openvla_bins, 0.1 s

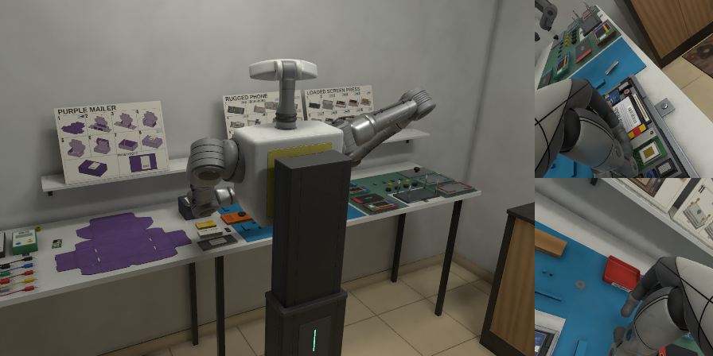R 273 15 2073, -2 94 35, -23 -34 91, 5, tips 17 35 122, 18 66 124, 7 47 80, -11 43 72. L 119 170 2017, -2 94 35, -88 15 -44, 0, tips 18 -43 122, 20 -55 123, 7 -47 73, -11 -44 65. Base. Camera 896, 2 -93 -35

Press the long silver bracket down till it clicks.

128 128 128 128 128 128 13 128 128 128 128 128 128 128 128 128 128 128 128 128 127 128 128 128 128 0 128 128 128 128 128 128 128 128 127 128 128 128 128 128 128
